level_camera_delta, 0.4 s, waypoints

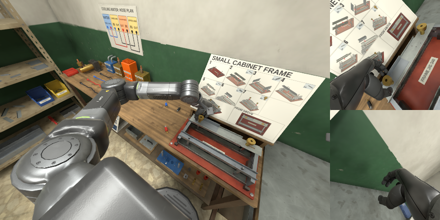R 621 342 103, 53 84 4, 77 -51 39, 33, tips 15 23 124, 24 70 125, 7 71 125, -10 40 66, -22 39 60. L 190 452 379, 0 100 0, -88 0 -48, 43, tips 15 -18 124, 23 -76 125, 6 -76 126, -10 -41 66, -22 -39 59. Base. Head 34 46. Camera 579, -1 72 69, 100 1 0

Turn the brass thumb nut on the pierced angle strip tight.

R500500500500500500499t500500500i500500500m500499500r500501499l500500500 L500500500500500500479t500489500i500511500m500513500r500500500l501500499 B500500500
